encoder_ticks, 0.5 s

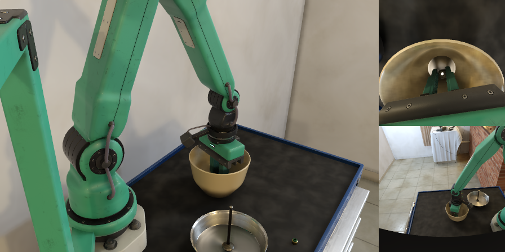R joints -25 16 138 26 0, 268 126 27, 0 0 -100, -43 90 0, 19. Camera 72 -578 573, 15 87 -48, 99 -17 1
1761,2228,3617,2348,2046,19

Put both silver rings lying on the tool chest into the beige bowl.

1761,2226,3617,2350,2046,37
